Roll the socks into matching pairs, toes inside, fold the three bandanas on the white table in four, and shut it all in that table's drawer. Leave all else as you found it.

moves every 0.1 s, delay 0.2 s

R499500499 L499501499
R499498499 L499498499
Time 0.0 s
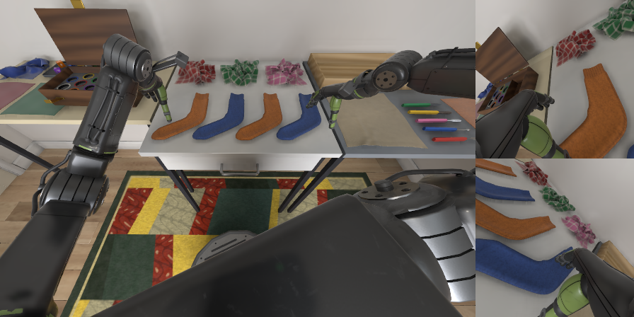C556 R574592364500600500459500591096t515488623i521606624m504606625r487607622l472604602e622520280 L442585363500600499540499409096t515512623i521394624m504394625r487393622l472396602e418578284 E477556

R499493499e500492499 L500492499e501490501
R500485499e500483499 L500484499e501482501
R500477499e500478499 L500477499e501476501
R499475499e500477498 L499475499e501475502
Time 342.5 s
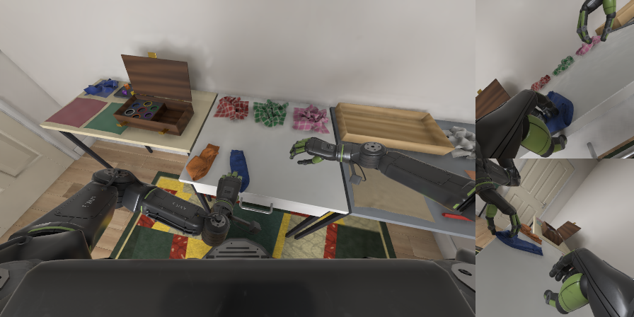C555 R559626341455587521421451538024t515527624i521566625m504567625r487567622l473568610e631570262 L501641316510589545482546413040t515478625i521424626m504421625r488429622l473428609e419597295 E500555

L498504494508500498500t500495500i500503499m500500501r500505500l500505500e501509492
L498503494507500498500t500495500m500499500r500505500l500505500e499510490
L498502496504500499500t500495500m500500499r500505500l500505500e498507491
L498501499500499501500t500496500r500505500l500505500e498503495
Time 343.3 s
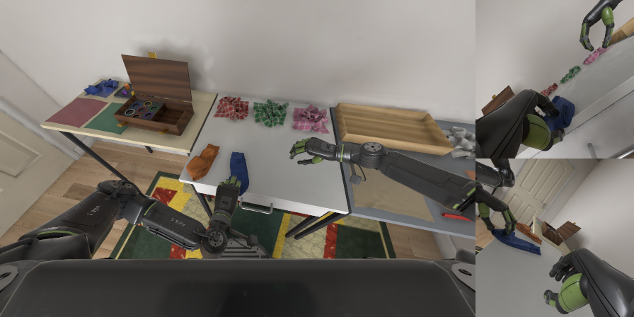C555 R559626341456587521421451538024t515527624i521566625m504567625r487567622l473568610e631570262 L500641314512581557483559421027t515467625i521428626m504422625r487440622l472440609e419602290 E500555

L499498502484500503500t501488495i500509498m500505500l500490500
L500498502484500503500t501484494i500510498m500506500r500495500e500488511
L500498501484500504500t501489496
L500499501484500504500
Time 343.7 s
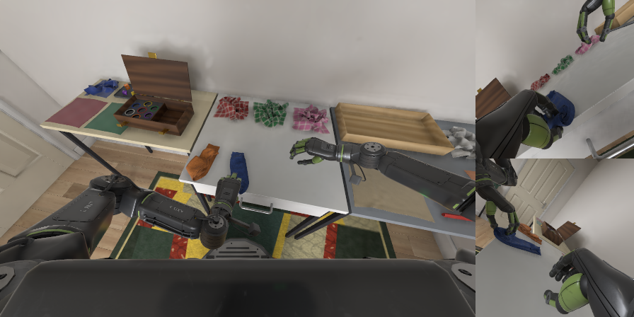C555 R559626341455587521421451538024t515527624i521566625m504567625r487567622l473568610e631570262 L500640315508592539481540410017t516459623i521431625m504423625r487433621l472431609e417599293 E500555

L500500501483500503500i500507498
L500501501483500503500r500501500
L499501501483500504500l500501500
L499502500487501503500i499506499
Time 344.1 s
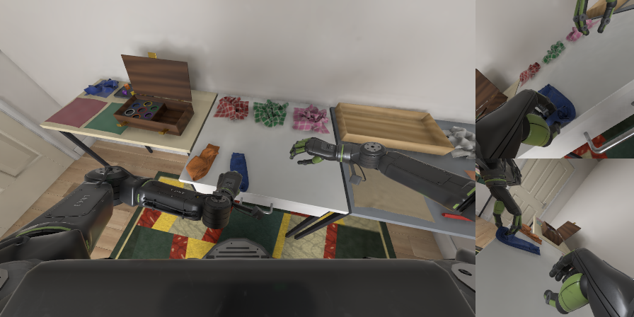C555 R559626341455587520421451538024t515527624i521566625m504567625r487567622l473568610e631570262 L501639315504599516480517403008t516453621i521433624m504427625r487432622l472430609e417594296 E500555

L499503499m500501500
L499504499498500501500
Lt501494498i500506499e502497503
Lm500501500
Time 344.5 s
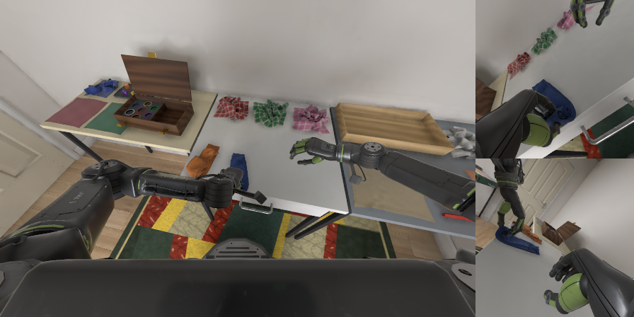C555 R559626341455587520421451538024t515527624i521566625m504567625r487567622l473568610e630570262 L501638315500600500479500402007t516453621i521434624m504428624r487433622l472431609e418592299 E500555

Li500507499
hold
L499503499496499501500t501493497m500501500l500501500
L499500501491498502500r500501500
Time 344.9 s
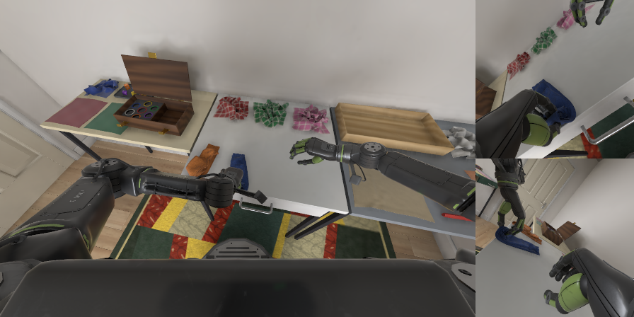C555 R559626341456587521421451538024t515527624i521566625m504567625r487567622l473568610e631570262 L501638315500600499479499402007t516453621i521434625m504428624r487433622l472431609e418591299 E500555

L499498503487497503500i500507498
L500496504485498503500m500501500
L500493505484498503500
L500492505484498503500
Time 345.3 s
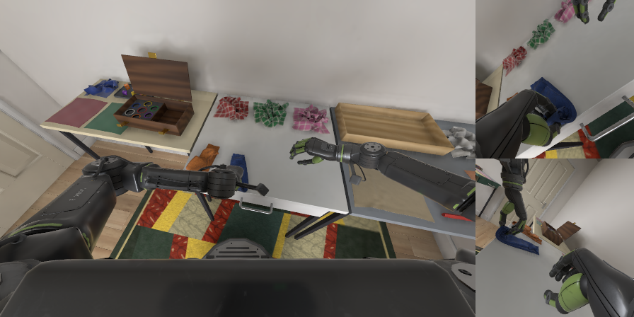C555 R559626341455587520421451538024t515527624i521566625m504567625r487567622l473568610e631570262 L501637316498599488482488402007t516454621i521435625m504429624r487434621l472432609e420590301 E500555

L501492506484498503500
L501492507484498502500
L500493508484498502500
L500495508484498502500m500501500
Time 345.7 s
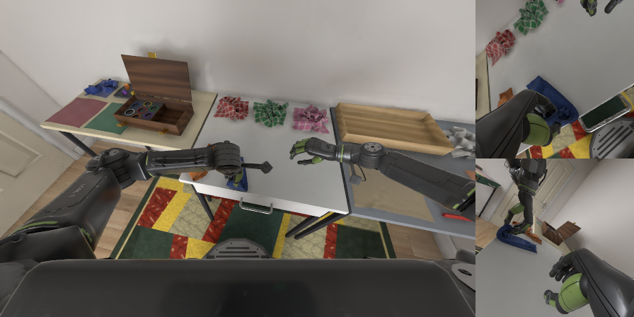C555 R559626341456587520421451538024t515527624i521566625m504567625r487567622l473568610e631570262 L501633317494593465485464408006t516454621i521435625m504429624r487434622l472432609e423587304 E500555

L501496509485498502500e513491509
L501497510486498502500
L501499511487499501500
L500501511488499501500
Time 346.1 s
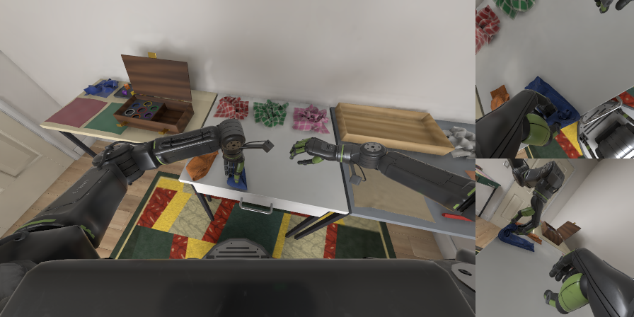C555 R559626341456587520421451538024t515527624i521566625m504567625r487567622l473568610e631570262 L501630320493582443489443419006t516454621i521435625m504429624r487434622l472432609e428584307 E500555

L500504510489498501500e513494505
L501505510490498501500e512489507
L500505509493498501500e511491506
L500504508495498501500e509494504
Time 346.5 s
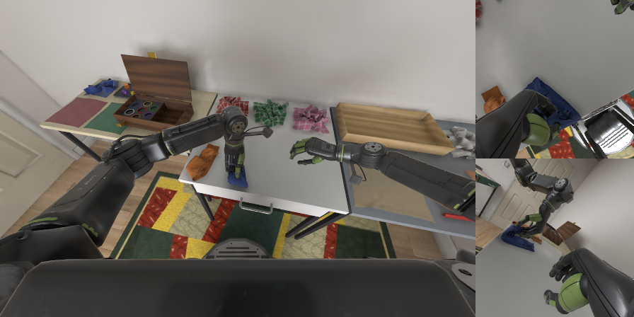C555 R559626341456587521421451538024t515527624i521566625m504567625r487567622l473568610e631570261 L502630324493569428492428431006t516454621i521435625m504430624r487434622l472432609e433582309 E500555

L499503505496498500500e507498502
L499503504497498500500
hold
hold
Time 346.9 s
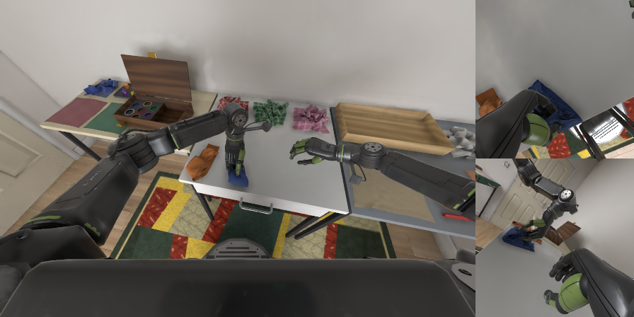C555 R559626341455587520421451538024t515527624i521566625m504567625r487567622l473568610e630570261 L502631328494562422495422438006t516454621i521435625m504430624r487434622l472432609e437580311 E500555

L499501500502500500500
L500503504507500500500t501497499i499505499m500500501r500499500l500499500
L501504508513500499500t500511502i500497500m500497501r500494500l500495500
L501503507517499499500t499525503i500490501m500494501r500490500l500490500
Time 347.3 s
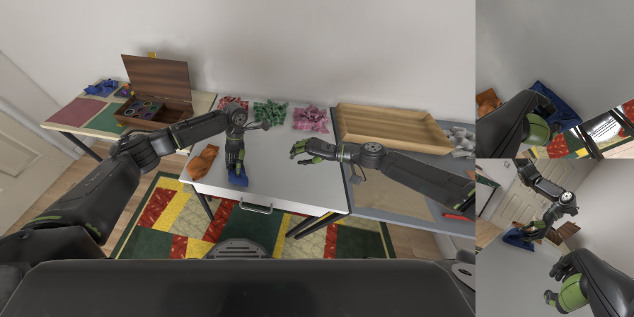C555 R559626341456587521421451538024t515527624i521566625m504567625r487567622l473568610e631570261 L502631328495562422496421438006t516454621i521435625m504430624r487434622l472432609e437580311 E500555

L500502504517499499500t499528503i500488501r500490500l500490500
L499502503517500499500
L499503502517500499500i500496500
L499503503516500499500
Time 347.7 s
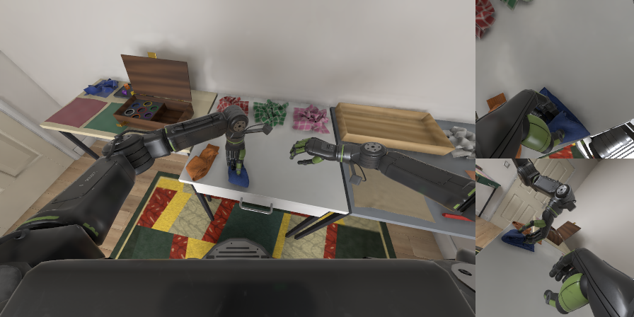C555 R559626341455587520421451538024t515527624i521566625m504567625r487567622l473568610e631570261 L503633332496577437496437423033t515474624i521427626m504425625r487425622l472423609e433580310 E500555

L499503503516500499500
L499503502517500499500
L500502502517500498500e492499498
L500502502516500498500
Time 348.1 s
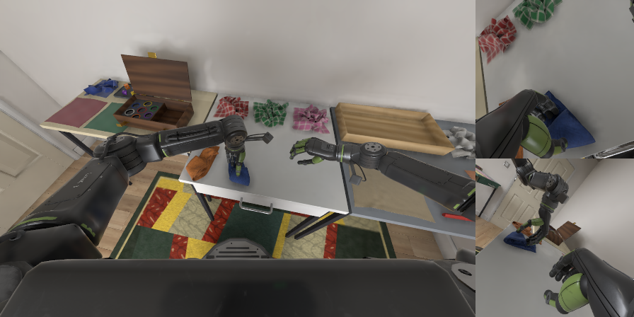C555 R559626341455587520421451538024t515527624i521566625m504567625r487567622l473568610e631570262 L503634335497591458495458410045t515483625i521423626m504424625r487423622l472421609e429580309 E500555

L499502502516500499500
L499501501516500499500
L499500501516500499500
L499500499517500499500
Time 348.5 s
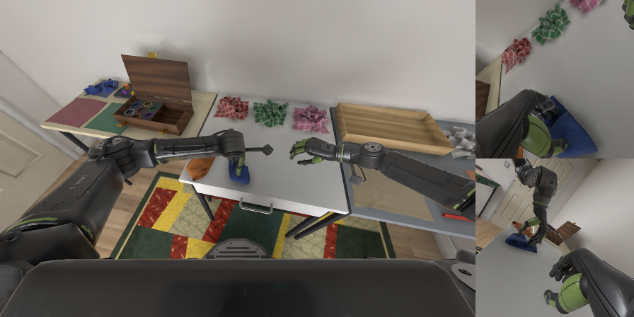C555 R559626341455587520421451538024t515527624i521566625m504567625r487567622l473568610e631570262 L503635337499598482494481402045t515483625i521423626m504424625r487423622l472421609e426581308 E500555

L499499498517500499500
L499498497516500499500e499503499
L499498497515500499500
L499499497510500499500t501500499
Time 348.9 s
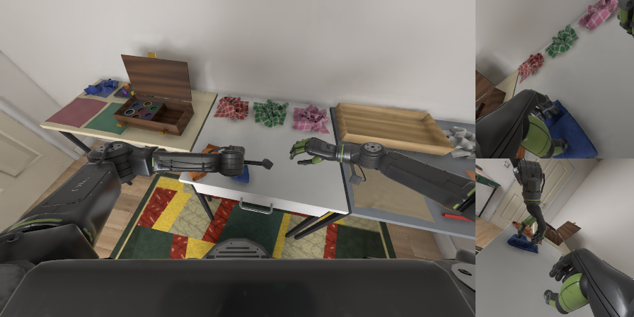C555 R559626341455587520421451538024t515527624i521566625m504567625r487567622l473568610e631570262 L503635338500600506494506400045t515483625i521423626m504424625r487423622l472421609e424584306 E500555

hold
hold
hold
L500495497496500500500t500505500i500495500m500494500r500494500l501495500
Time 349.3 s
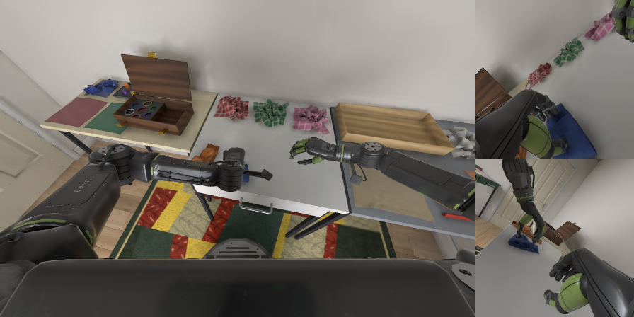C555 R559626341455587520421451538024t515527624i521566625m504567625r487567622l473568610e631570262 L503633338501598521494521402045t515483624i521423626m504424625r487423622l472421609e424585306 E500555

L500490493492499501500t500506500
L500491489491499501500l500496500
L500495486491500500500r500499500
L499497485491500500500t500500501
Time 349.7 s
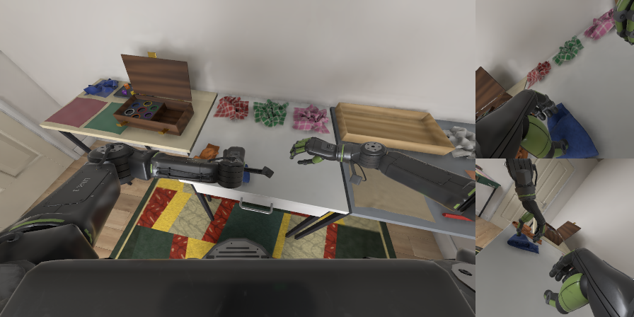C555 R559626341456587520421451538024t515527624i521566625m504567625r487567622l473568610e631570262 L503631336501599515495515401052t515487624i521419626m504419625r487418622l473416609e424583306 E500555

L499499487491500501500
L499504489493500501500e502497502
L499509492496500500500
L499512495
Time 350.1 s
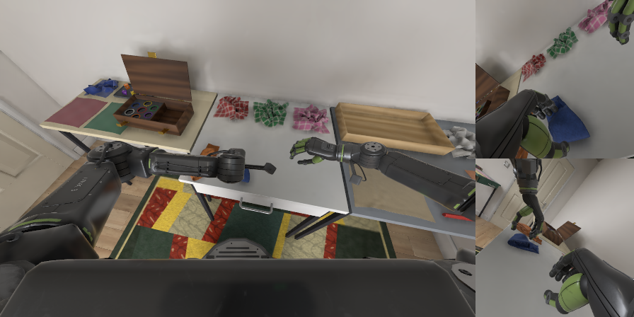C555 R559626341455587521421451538024t515527624i521566625m504567625r487567622l473568610e631570262 L503630330500600502495502400056t515489624i521418626m504418625r487417622l472415609e425583307 E500555

L499514497501500500500
L499514499
L499513499
L499508499
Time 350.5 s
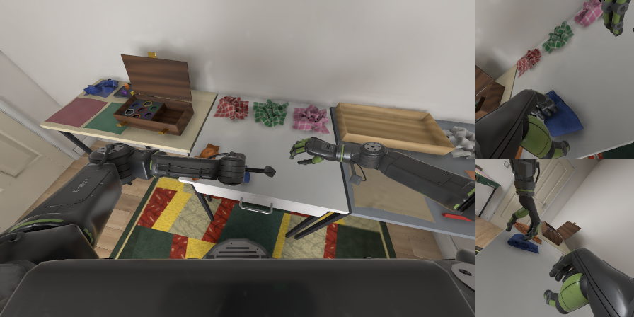C555 R559626341455587520421451538024t515527624i521566625m504567625r487567622l473568610e631570262 L503634328500600499495499400055t515488625i521418626m504418625r487417622l472415609e425585306 E500555

L499504499
hold
Li500499500
hold
hold
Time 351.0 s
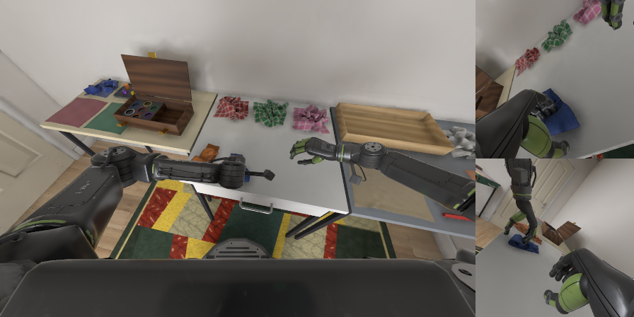C555 R559626341455587520421451538024t515527624i521566625m504567625r487567622l473568610e631570262 L504637328500600500495500400056t515488625i521418626m504418625r487417622l472415609e425586305 E500555

L498503496
L498504492500500499500
L497504487502501499500
L497504483504502500500
L497506482509502500500
L497508483513502499500e500507495
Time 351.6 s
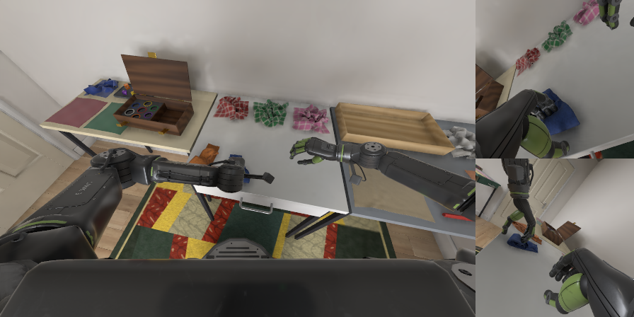C555 R559626341455587520421451538024t515527624i521566625m504567625r487567622l473568610e631570262 L503637326501600502494502400057t515488625i521417626m504417625r487417622l472415609e424587304 E500555

L497509484515502499500i500501500m500501501e501508495
L497509486515502499500e502510494
L498507491510502499500i500502500e501507496
Li500503499
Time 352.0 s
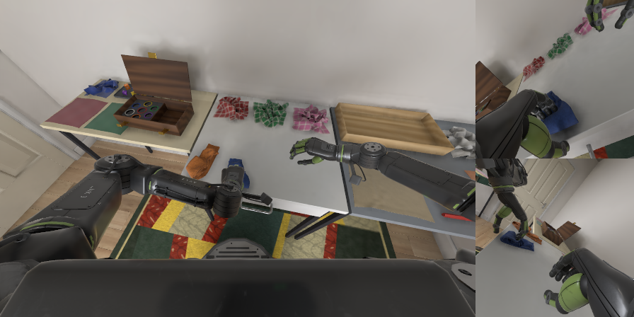C555 R559626341455587521421451538024t515527624i521566625m504567625r487567622l473568610e631570262 L503639320502598520491520402057t515488625i521416625m504417625r487417622l472415609e424591302 E500555

Lm499503500
Li500503500
Li500504500m500503500r500501500l500501500
L499504496502500500500t500489500i500513501m500513500r500512500l500511500
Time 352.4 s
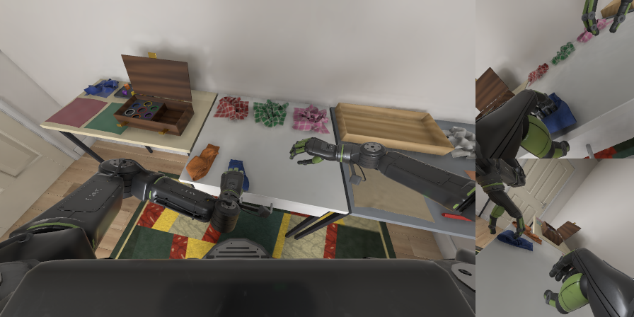C555 R559626341455587520421451538024t515527624i521566625m504567625r487567622l473568610e631570262 L502640319503596529490529405056t515489625i521417625m504417626r487417622l472415609e424592301 E500555

L499506494506500499500l500511500
L498507493508500499500t500489499i500512500m500513499r500512500l500511500
L498507493507500499500t500489499i500514499m500500499r500513500l500511500
L498507494507500500500t500489500i500503500r500513500l500512500
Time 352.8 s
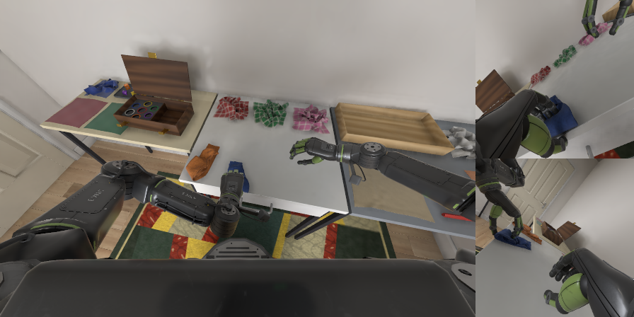C555 R559626341455587521421451538024t515527624i521566625m504567625r487567622l473568610e630570262 L503640318504593536491536407039t515480625i521425626m503426626r487427622l472426609e425594300 E500555

L498507494506500500500t500491500i500500499r501511500l501511500
L498507494506500500500t500499499i500505499m500503500r501501499l501500500
L499506494506500499500t500497498i500510499m501506500r501500499
L499506494506500499500t500497498l500496500e502510493
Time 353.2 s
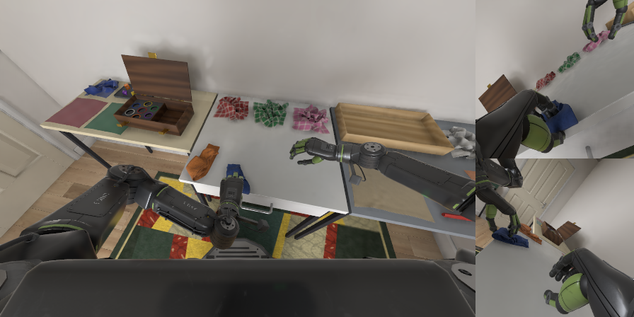C555 R559626341456587521421451538024t515527624i521566625m504567625r487567622l473568610e630570262 L502640316505589546491546412029t515470625i521427626m504425625r487437623l472439610e426597299 E500555

L499505494507500499500i500509499r500503499e501512490
L498505494508500500500t500496499i499508498l500501500e501512490
L498505494507500500500t501495499i499508498m500504499e501510490
L498504495505500500500t501494499i499508498e499509491
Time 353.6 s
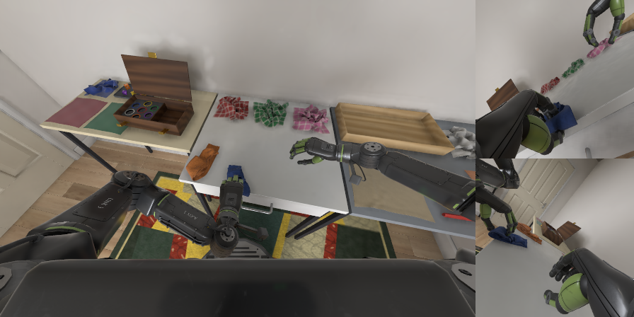C555 R559626341455587520421451538024t515527624i521566625m504567625r487567622l473568610e630570262 L503640315506583556492556418022t515468623i521432626m504429625r487436622l473435610e427600296 E500555

L498503497i500508498e497506493
L499501499497500500500t500494498i500509498m500503499e494505493
L499500500491500501500t500494498i500510498m500504499r500502500l500501500e491504492
L499500500487500501500t501493498
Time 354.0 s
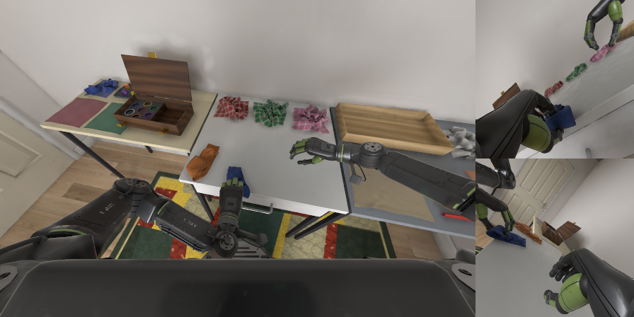C555 R559626341455587520421451538024t515527624i521566625m504567625r487567622l473568610e630570262 L502640314506579561492561421017t516464622i521434625m504431625r487437621l473436610e427604292 E500555

L499499500485500501500t501492498i499510498m500504500
L499499501484500502500r500502499l500501500
L499500502483500502500t501492497i499510497m500504499l500502500
L498500502483500502500t501491497i500511497m500504499
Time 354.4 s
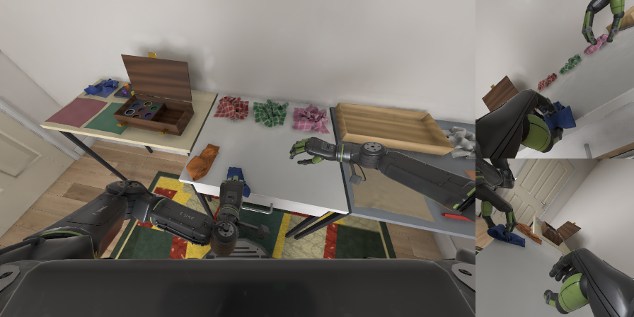C555 R559626341455587521421451538024t515527624i521566625m504567625r487567622l473568610e631570262 L503639314505589545491545411013t516463622i521436625m504433625r487439622l473436610e424604291 E500555

L498500501483500502500m500504499l500502500
L499500501483500502500
L499500502483500502500t501490497e501489511
L499500502483500502500
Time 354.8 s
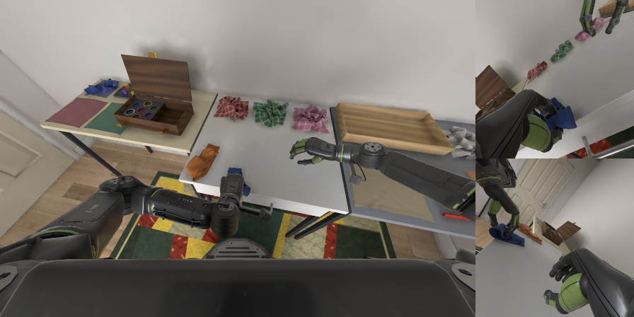C555 R559626341455587521421451538024t515527624i521566625m504567625r487567622l473568610e631570262 L503638314503597523491523403011t515463622i521438625m504435624r487440621l472439610e423602292 E500555

L499500502484500502500i499510498l500501500e502489510
L499501501488501501500t501489496m500503499
Lt501488496
Li500510497m500503500l500501500
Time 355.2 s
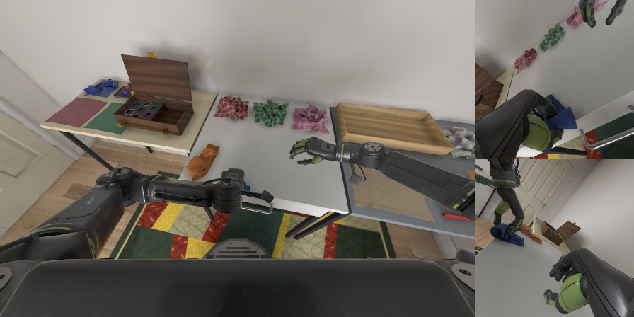C555 R559626341455587520421451538024t515527624i521566625m504567625r487567622l473568610e630570262 L503638315500600500490500400011t515464623i521439625m504436624r487440621l472440610e423598296 E500555

hold
Lt502487496m500503500
Ll500501500
Lt501486495m500503499
L499502500499499501500t501486495i499510497
L499501503m500503499l500501500
L499501507497499501500
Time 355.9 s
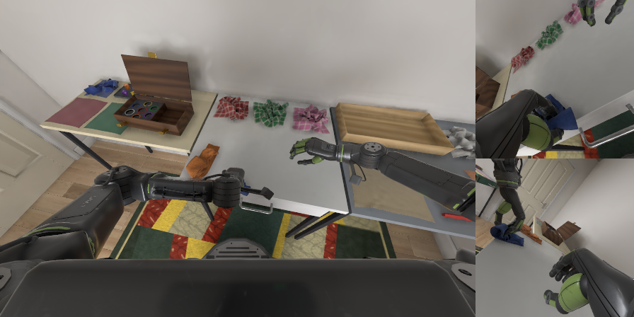C555 R559626341456587520421451538024t515527624i521566625m504567625r487567622l473568610e631570262 L503637315500600498490498401010t515464623i522440625m504438624r487440621l472441610e423597297 E500555

L499502511496499501500
L500501514496499501500
L500501515495499500500
L500501516495499500500
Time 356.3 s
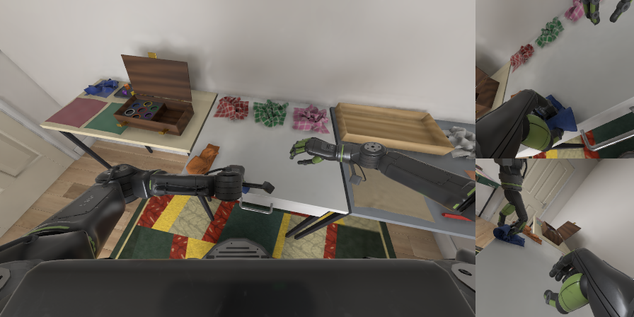C555 R559626341456587521421451538024t515527624i521566625m504567625r487567622l473568610e631570262 L503637318499600494491494401010t515464623i521441625m504438624r487440621l472442610e424596298 E500555

L499500514494499501500
L500498512492499501500t502485495m500503499
L500496510490499500500
L500494509488499500500
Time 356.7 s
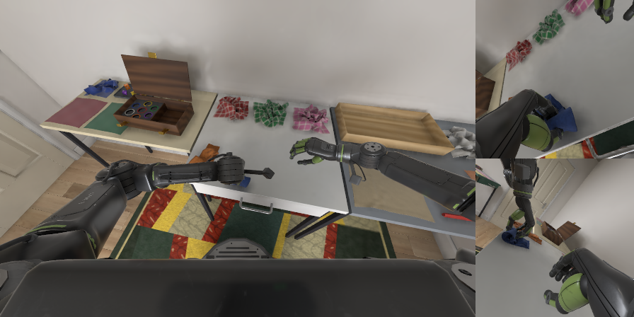C555 R559626341456587521421451538024t515527624i521566625m504567625r487567622l473568610e631570262 L503637324498599486493486401010t515464623i521441625m504438624r487440621l472442610e425594300 E500555

L499493508487499501500i499510497
L500492507486499501500e509489510
L500492507485499501500e510488511
L500493508484499501500l500501500
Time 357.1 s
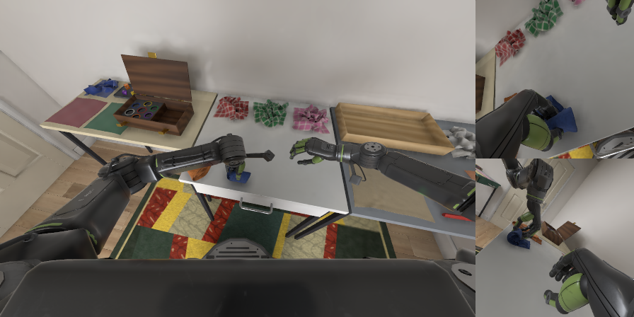C555 R559626341456587520421451538024t515527624i521566625m504567625r487567622l473568610e631570262 L503635327498595469495469405010t515464624i521441626m504438624r487440621l472442610e427592302 E500555

L500494508484500501500m500504499
L499495509485499501500e513488509
L500497509486499500500e512484510
L499500509487499500500e511483510
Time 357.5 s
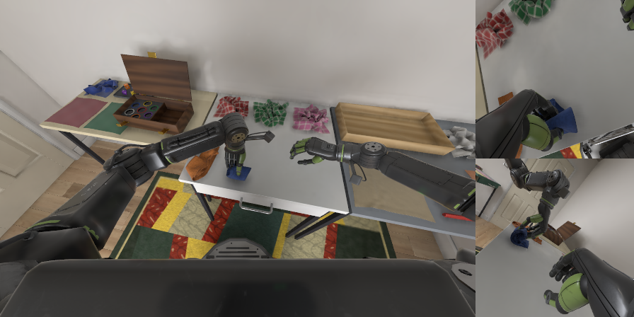C555 R559626341456587520421451538024t515527624i521566625m504567625r487567622l473568610e631570262 L503631330496585447496447415010t515464624i521441626m504438624r487440621l472443610e432588306 E500555

L500502508488499500500e511483510
L499503507489499500500e512487508
L499503506491499500500
L499504504493499500500
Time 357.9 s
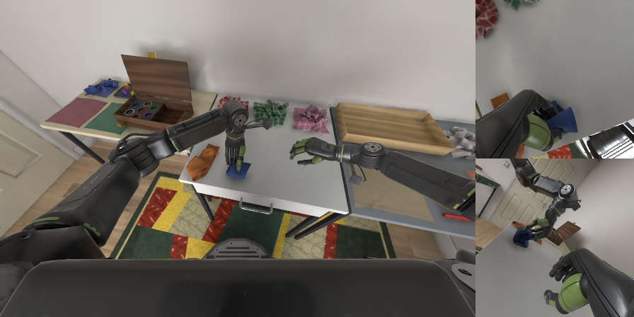C555 R559626341455587520421451538024t515527624i521566625m504567625r487567622l473568610e631570261 L503630333497572431498431428009t515465624i521441626m504439624r487440621l472443610e437581310 E500555

L499505502494499500500
L499505501496499500500
L499503500497499500500
L499502499
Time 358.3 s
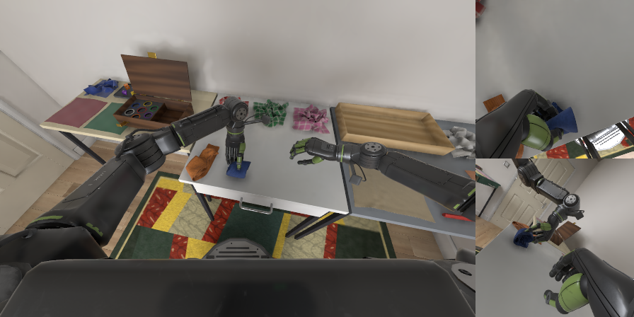C555 R559626341456587521421451538024t515527624i521566625m504567625r487567622l473568610e631570261 L503631335498564423499423436009t515465624i521441626m504439624r487440621l472443610e441580311 E500555

hold
hold
L499501499501500500500
L499500501507500500500t501489496i500507497m500501499r500498501l500497500
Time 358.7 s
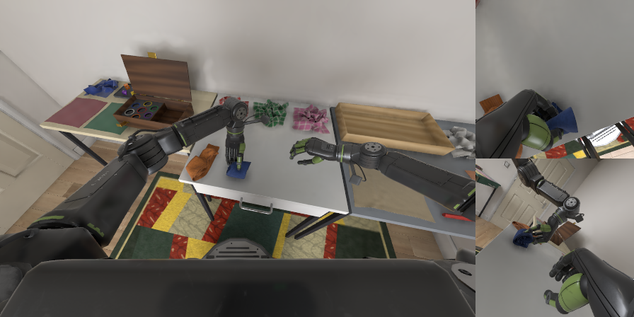C555 R559626341456587520421451538024t515527624i521566625m504567625r487567622l473568610e631570261 L503632335499561421499421439009t515465624i521441626m504439624r487440621l472443610e442580311 E500555

L499499503513500500500t500503500i500494500m500492501r500490501l499488501
L499499503516500500500t500518501i500483500m500486501r500486501l499482501
L499501503517500500500t500522501i500481500m500485501r500482500l499481500
L499502503517500499500t500520500i500483499m500487500r500489500l500485499
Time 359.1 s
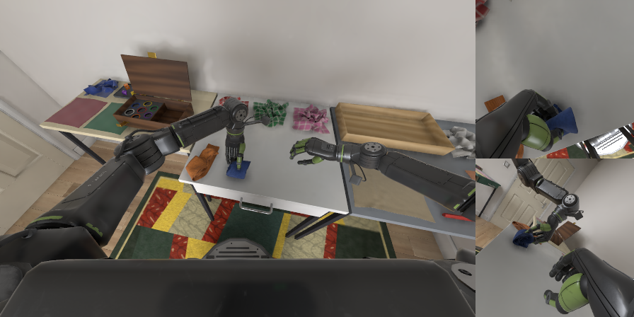C555 R559626341455587520421451538024t515527624i521566625m504567625r487567622l473568610e630570261 L503632336498569427499427431012t515465624i521440625m504437624r487437621l472439610e439580311 E500555

L499502503516500499500t500509500i500492500m500493500r500493500l502491499
L499502504516500500500
L500502504517500500500
L499503503517500500500i500501500
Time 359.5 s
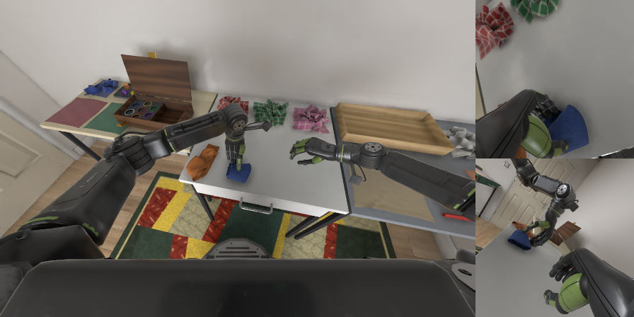C555 R559626341455587520421451538024t515527624i521566625m504567625r487567622l473568610e631570261 L503633339499585447499447415052t515487624i521419625m504420625r487421622l471419610e433581310 E500555

L499502502516500499500
L499502502516500499500e492498499
L500501503516500499500
L500500503517500500500
